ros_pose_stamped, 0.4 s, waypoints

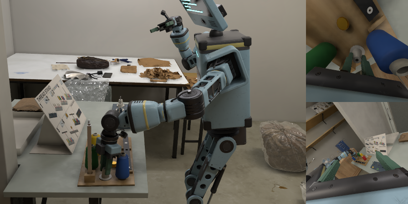R 325 -306 510, 48 87 -13, 77 -49 -41, 110. L 481 592 44, 10 9 -99, -68 73 0, 25. Base. Camera 268 1682 724, 3 -94 -33, -100 -5 5
right_pose: {position: {x: 0.3245, y: -0.3056, z: 0.5101}, orientation: {x: -0.714, y: -0.238, z: -0.483, w: 0.448}}
right_gripper: {position: 0.1100}
left_pose: {position: {x: 0.4814, y: 0.5917, z: 0.0438}, orientation: {x: -0.365, y: 0.929, z: 0.025, w: 0.063}}
left_gripper: {position: 0.0251}
base: {forward: 0.0000, left: 0.0000, turn_left: 0.000}

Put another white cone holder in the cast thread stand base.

left_pose: {position: {x: 0.4815, y: 0.5912, z: 0.0641}, orientation: {x: -0.364, y: 0.929, z: 0.025, w: 0.063}}
left_gripper: {position: 0.0000}
